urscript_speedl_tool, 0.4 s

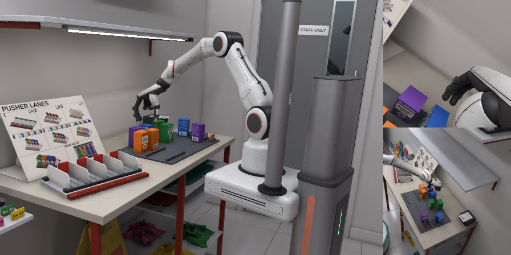R -210 371 1806, -1 100 -1, -90 0 44, 72, tips 21 20 177, 34 113 178, 9 114 178, -14 57 94, -31 55 85. Base. Camera 513, 1 22 98, 100 -5 0

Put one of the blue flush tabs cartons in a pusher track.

speedl(in_tool([-0.001, 0.000, 0.047, 0.01, -0.03, -0.02]), a=5)
rq_move(120)
set_thumb([0.000, 0.000, 0.000])
set_index([0.000, 0.000, 0.000])
set_middle([0.000, 0.000, 0.000])
set_ring([0.000, 0.000, 0.000])
set_little([0.000, 0.000, 0.000])
set_base([0.000, 0.000, 0.000])
